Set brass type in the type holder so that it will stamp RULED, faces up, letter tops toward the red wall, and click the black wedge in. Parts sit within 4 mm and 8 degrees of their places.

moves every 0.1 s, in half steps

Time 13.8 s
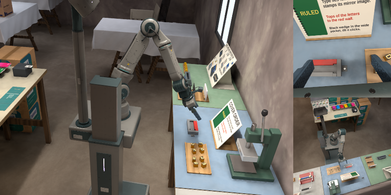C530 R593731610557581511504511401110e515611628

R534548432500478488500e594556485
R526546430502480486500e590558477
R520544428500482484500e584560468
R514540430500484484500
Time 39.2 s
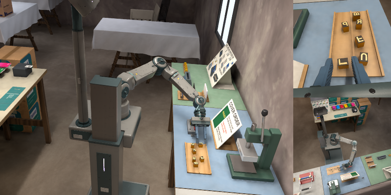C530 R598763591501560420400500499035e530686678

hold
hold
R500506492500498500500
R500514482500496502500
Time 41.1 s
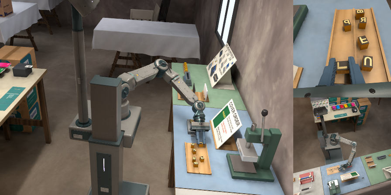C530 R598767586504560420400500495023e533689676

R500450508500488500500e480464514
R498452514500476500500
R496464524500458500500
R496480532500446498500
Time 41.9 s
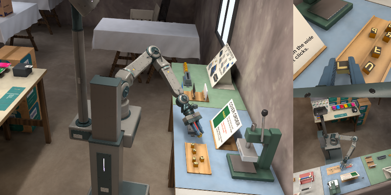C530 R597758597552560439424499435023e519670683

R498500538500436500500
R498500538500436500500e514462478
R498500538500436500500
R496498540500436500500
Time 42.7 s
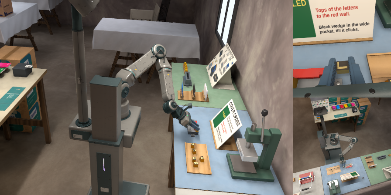C530 R596758613580560502502500400023e527664676

R496500538500434500500
R496498538500434500500
R496500536500436500500
R496500538500436498500
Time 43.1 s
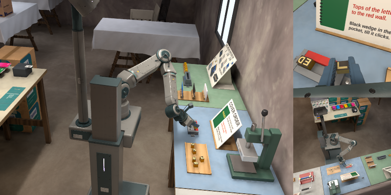C530 R594758621571560536545500411023e535669670

R496500538500436498500
R496500536500434500500
R496500536498434500500
R496502536498436500500e532522466
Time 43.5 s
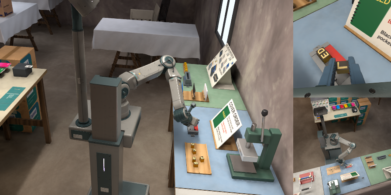C530 R593758629549560563579500439023e542677665

R494504538500436500500e536488452
R494504534500436500500e538466442
R494504532500438500500e530472452
R494506530498444500500e522486464
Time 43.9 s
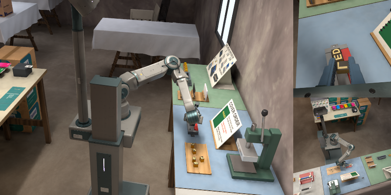C530 R592759636517560578598500478023e549674656

R494512524498460500500e514498478
R498512514500476500500e512498480
R498508506500488500500
hold
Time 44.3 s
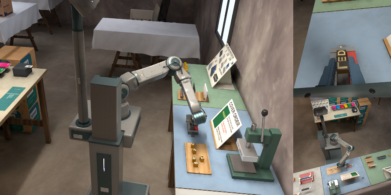C530 R591761639504560580600500494023e551673652

R500500500
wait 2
R500502502
R500506502
R500508504
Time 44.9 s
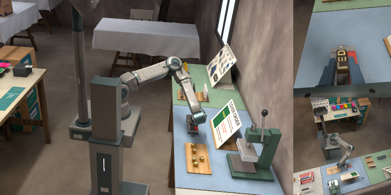C530 R591761639505560580600500494023e551674652

R500510504
R498510504
R498510504500502500500
R498510504
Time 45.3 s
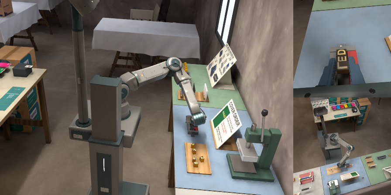C530 R591763640505560580600500494023e551675653

R498512504
R500512502
R502510500
R500510500
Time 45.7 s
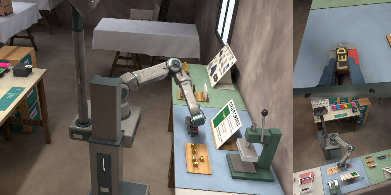C530 R591766640505560580600500494023e551676653

R500510502
R500510504
R500510502
R500508500
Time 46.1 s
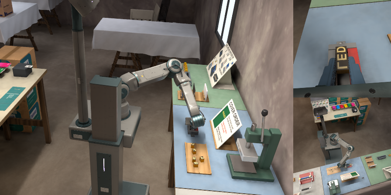C530 R591768641505560580600500494023e552678653

hold
hold
R500504500500500500515
R500504500500500500509
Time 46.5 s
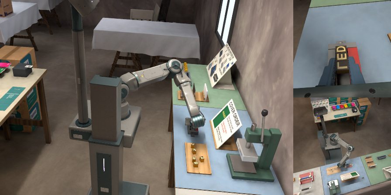C530 R591768641505560580600500494028e552678652

hold
hold
R500490498
R500474492
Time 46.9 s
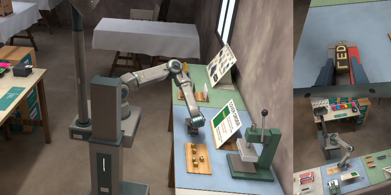C530 R591768641505560580600500494032e552678652

R498462482498508500500
R494462466498522500500
R492470452500538500503
R490480438500550500500
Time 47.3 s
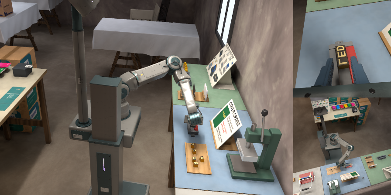C530 R590761635516560578598500480035e551671651

R490492434500558500500e500474490
R488498432498562500500e498478492
R488500432498564500500e498480492
R488498432500562502500
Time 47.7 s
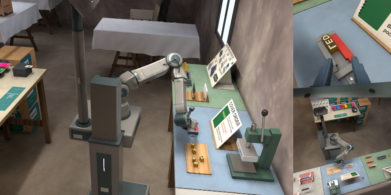C530 R588760621547561564581499441035e551666649

R488500432500562502500
R488502432498562502500
R488500432498562500500
R488498432498562500500
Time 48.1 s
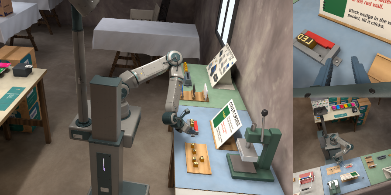C530 R585760607569562538549500413035e550662647

R488500432500562500500
R486502432500564502500
R488502434500560502500
R490504440500556502500
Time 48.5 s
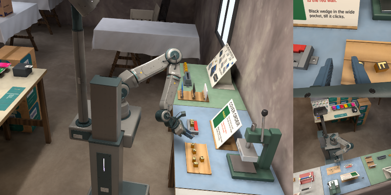C530 R583760594578562506508500400035e548658648

R496508450500544500500
R502512466500530500500
R506510480498516500500
hold
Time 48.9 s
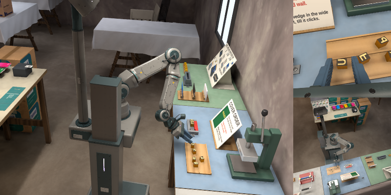C530 R582762586577562488485500401035e548658649

R502502500500502500500
hold
hold
R508508502
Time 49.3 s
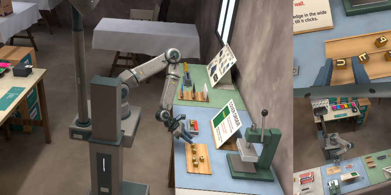C530 R583762586577562487484500401035e548658650

R518516502500502500500
R522524500500504502500e506514498
R522528500e508516498
R516526500500502500500e508522500
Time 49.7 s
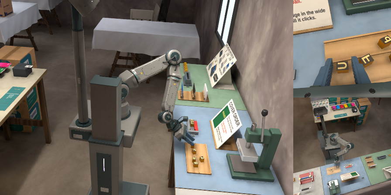C530 R587766586576563486482500402035e549661649

R508522500e508522500
R502512500
hold
hold
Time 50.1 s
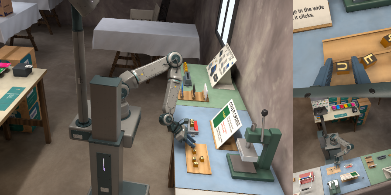C530 R588769586576563486482500402035e550664649

R500500500500500500477
hold
hold
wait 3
R500480500
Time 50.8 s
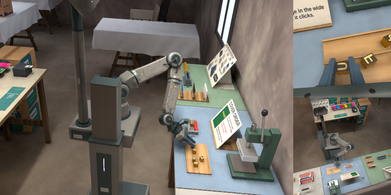C530 R588769586576563486482500402023e550664649

R500462502500502500500
R500448512500510500500
R500450524500522500500
R504462542500540500500e420440564
